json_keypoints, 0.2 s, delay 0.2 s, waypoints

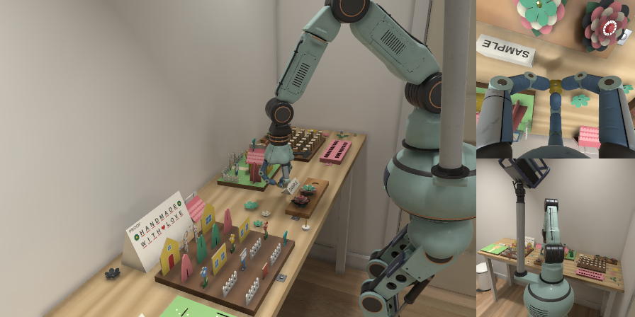R 385 234 55, 1 0 -100, 25 97 1, 19, tips 0 -18 132, 16 9 132, -15 8 132. Base. Camera -3 1241 616, 43 -81 -39, -89 -45 -5
{"arm": {"points": [383.9, 233.7, 175.4, 380.2, 215.1, 55.3, 389.9, 253.1, 55.6], "thumb": [0.0, -17.9, 132.1], "index": [15.7, 8.7, 132.1], "middle": [-14.8, 8.5, 132.4]}, "base": [0.0, 0.0, 0.000]}

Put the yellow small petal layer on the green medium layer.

{"arm": {"points": [329.6, 208.7, 193.4, 329.2, 191.2, 73.3, 330.6, 226.6, 73.4], "thumb": [0.0, -17.2, 131.5], "index": [14.2, 8.4, 130.8], "middle": [-12.7, 7.4, 131.2]}, "base": [0.0, 0.4, 0.000]}
